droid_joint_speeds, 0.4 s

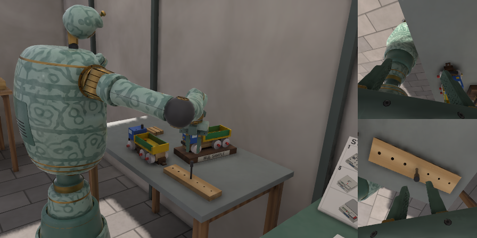R joints 71 75 -75 118 112 -102 -143, 389 -361 158, 0 0 -100, 62 -79 0, 32. L joints 40 84 -34 118 142 -112 129, 330 362 223, -17 -30 -94, 87 -50 0, 90. Torso joints 356. Base. Camera -402 -1198 658, 61 73 -31, 77 -64 4

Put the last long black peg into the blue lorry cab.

[-0.18, -0.04, -0.04, -0.06, -0.24, 0.22, -0.10, 0.71, 0.00, 0.00, 0.00, 0.00, 0.00, 0.00, 0.00, 0.19, 0.000, 0.000, 0.000, 0.000]
